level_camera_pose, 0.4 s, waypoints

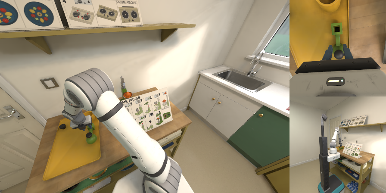R -411 623 410, -8 98 19, 93 0 37, 35. Base. Camera 726, 0 63 78, 100 0 0
R397656352492598519593500537035 B500500500

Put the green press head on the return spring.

R396675358491598519593501536035
